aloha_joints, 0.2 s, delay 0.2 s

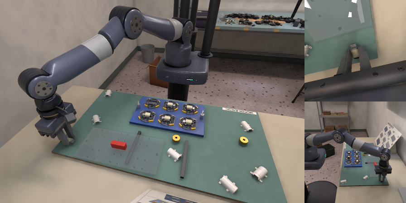R joints 25 78 21 1 81 64, 679 -281 30, 1 0 -100, 100 3 1, 18. Torso joints 473. Base. Camera 938 105 476, -74 -22 -63, -27 96 -3
[0.429, 1.356, 0.368, 0.009, 1.410, 1.115, 0.17, 0.473, 0.000, 0.000, 0.000]

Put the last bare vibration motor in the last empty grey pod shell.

[0.427, 1.313, 0.424, 0.010, 1.400, 1.117, 0.00, 0.473, 0.000, 0.000, 0.000]
